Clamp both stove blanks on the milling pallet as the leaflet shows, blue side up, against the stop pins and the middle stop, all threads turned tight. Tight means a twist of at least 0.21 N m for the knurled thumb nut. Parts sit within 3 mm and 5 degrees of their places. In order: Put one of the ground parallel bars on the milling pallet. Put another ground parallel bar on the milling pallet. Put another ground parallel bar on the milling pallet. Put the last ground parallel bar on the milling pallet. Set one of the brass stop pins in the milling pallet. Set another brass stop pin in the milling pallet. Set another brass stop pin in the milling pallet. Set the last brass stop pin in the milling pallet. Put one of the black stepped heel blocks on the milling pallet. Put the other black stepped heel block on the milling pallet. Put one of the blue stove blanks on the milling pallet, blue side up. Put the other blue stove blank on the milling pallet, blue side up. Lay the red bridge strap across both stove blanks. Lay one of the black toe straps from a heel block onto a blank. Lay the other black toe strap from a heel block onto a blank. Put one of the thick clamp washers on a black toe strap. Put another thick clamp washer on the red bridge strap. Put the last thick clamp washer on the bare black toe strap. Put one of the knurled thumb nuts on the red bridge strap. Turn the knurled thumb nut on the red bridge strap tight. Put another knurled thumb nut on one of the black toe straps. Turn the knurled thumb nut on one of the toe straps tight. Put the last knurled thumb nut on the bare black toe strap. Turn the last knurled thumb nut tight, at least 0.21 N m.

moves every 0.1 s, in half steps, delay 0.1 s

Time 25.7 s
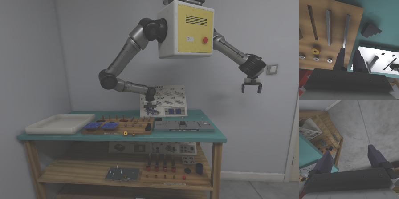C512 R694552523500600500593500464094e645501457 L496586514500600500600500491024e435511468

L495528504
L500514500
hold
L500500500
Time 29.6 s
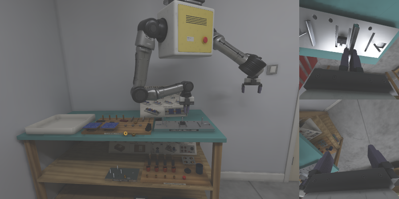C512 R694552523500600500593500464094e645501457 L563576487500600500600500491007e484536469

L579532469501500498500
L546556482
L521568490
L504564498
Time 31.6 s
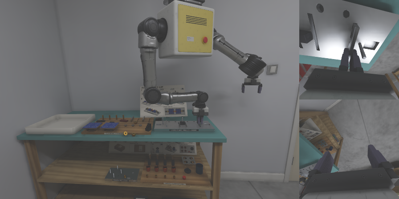C512 R694552523500600500593500464094e645501457 L581593479500600500600500491007e501538466

L502510501
L500510500
L500510500
L500512500
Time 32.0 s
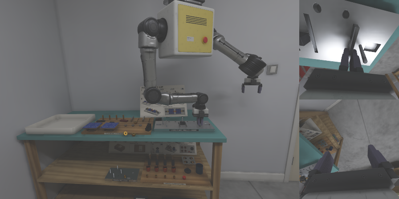C512 R694552523500600500593500464094e645501457 L581596479500600500600500491007e502538466

L500508500
hold
L500500500
hold
hold
L500500500500500500510
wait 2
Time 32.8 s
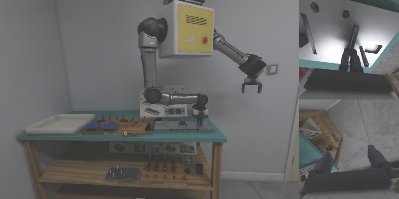C512 R694552523500600500593500464094e645501457 L581597479499600500600501491007e502538466

hold
hold
hold
L500490500
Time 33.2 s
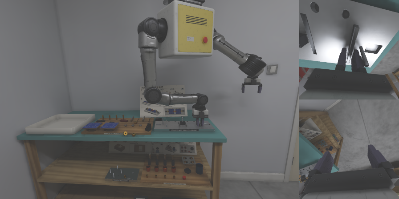C512 R694552523500600500593500464094e645501457 L581597479500600500600500491017e502538465

L500472500
L496446502
L488424504e481500507
L459426514
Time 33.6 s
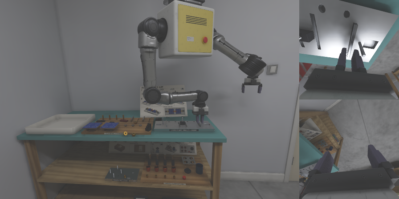C512 R694552523500600500593500464094e645501457 L581589479500600500600500491017e501538465

L419448530
L387476540500500500506
L373494545e383480513
L372506547e382472515
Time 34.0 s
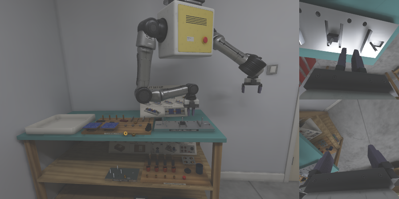C512 R694552523500600500593500464094e645501457 L564580485500600500600500491017e487537467

L374508548e384466511
L373508545e388460505
L373508545e393452501
L375508546e399446500
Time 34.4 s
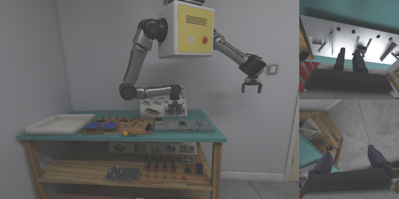C512 R694552523500600500593500464094e645501457 L538581495500600500600500490023e463530469

L375508546e406442497
L373508545e412440494
L374508543e421438492
L375508546e428438493
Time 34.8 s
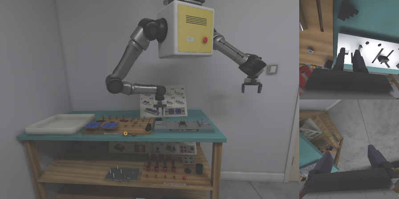C512 R694552523500600500593500464094e645501458 L512583504500600500600500491023e444519469

L375508546e435438493
L384514543
L403524533
L434534523
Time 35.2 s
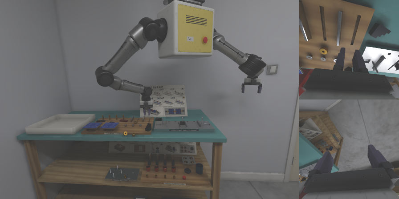C512 R694552523500600500593500464094e645501458 L488585513500600500600500491023e430506467

L469540510
L493534503
hold
hold
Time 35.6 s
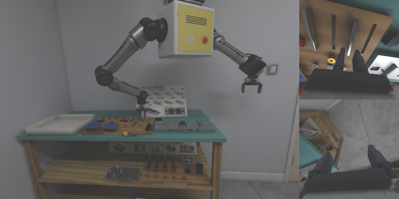C512 R694552523500600500593500464094e645501457 L482592516500600500600500491023e429505467

L500500500
hold
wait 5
L500510500500502500500
L498520499500504500500
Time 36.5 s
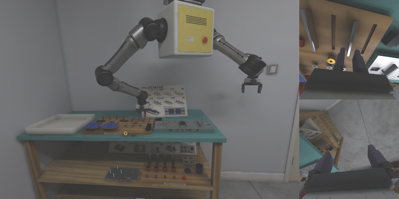C512 R694552523500600500593500464094e645501457 L482592516500600500600500490023e430506467

L499526497
L500522500500500500476
L500516500
L499508502
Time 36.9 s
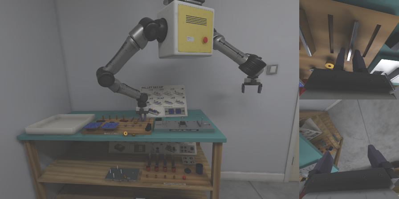C512 R694552523500600500593500464094e645501457 L482597516500600500599500489023e431507468

L500504500
hold
hold
hold
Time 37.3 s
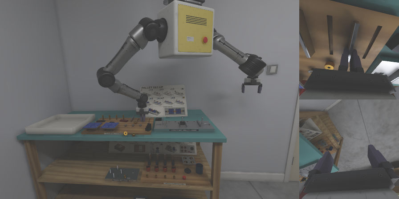C512 R694552523500600500593500464094e645501457 L482598516500600500599500489008e432508468

hold
hold
L500480500
L501458498
L504428498e475470495
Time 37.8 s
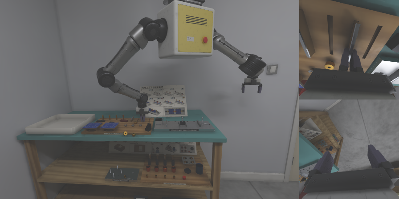C512 R694552523500600500593500464094e645501457 L482597515500600500599500490007e431507468

L514414493e473468494
L547420476e490490493
L581444458e513518495
L607468444e536542497
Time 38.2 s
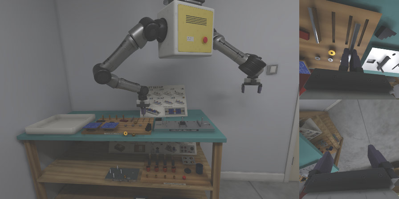C512 R694552523500600500593500464094e645501458 L486581514500600500599500489007e427503466

L614484442e552554499
L615494440e563562499
L615496440e570562499
L614494442500498500500
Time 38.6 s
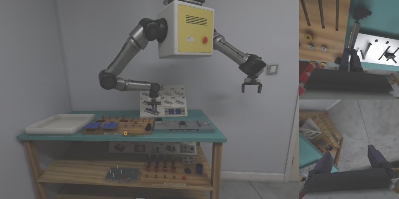C512 R694552523500600500593500464094e645501457 L508577502500600500599500489007e437513466

L614494442
L614496442
L611500442e590552491
L593516452e578540492
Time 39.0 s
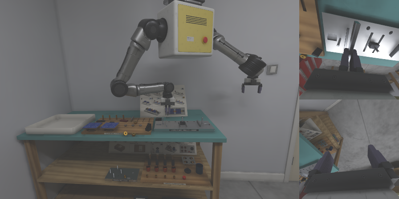C512 R694552523500600500593500464094e645501457 L531576489500600500600500490007e454525464

L569534465e562528491
L541556479e539516492
L519566489e521508495
L505560496e508502498
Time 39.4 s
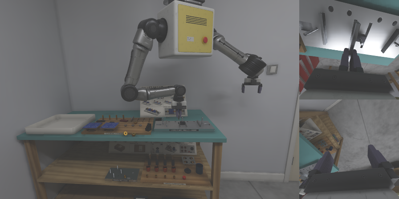C512 R694552523500600500593500464094e645501457 L546583482500600500600500490007e467532462

L500544500
L499522502
hold
hold
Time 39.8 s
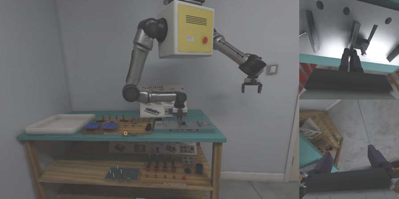C512 R694552523500600500593500464094e645501457 L547593481500600500600500490007e469532462

hold
L500500500
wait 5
L500500500500498500500
L500502500
L501506498
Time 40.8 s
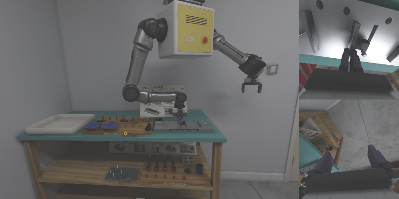C512 R694552523500600500593500464094e645501457 L547593481500600500600500491007e469532462

L500510500
L500510500
L500510500
L500510500
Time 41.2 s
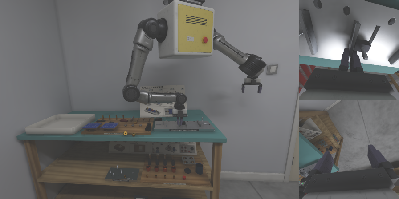C512 R694552523500600500593500464094e645501457 L547595481500600500600500491007e469532462

L500510500
L500510500
L500506500
L500502500
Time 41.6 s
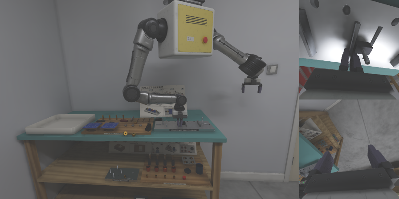C512 R694552523500600500593500464094e645501457 L547597481500600500600500491007e470533462

hold
hold
L500502500500500500510
hold
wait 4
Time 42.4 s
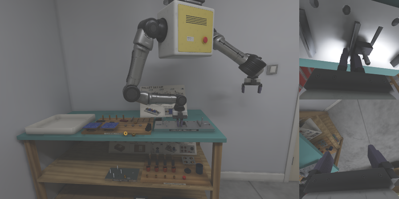C512 R694552523500600500593500464094e645501458 L547597481500600500600500491016e470533462

L500490500
L500472500
L497450501e488496504
L491432503e482494505
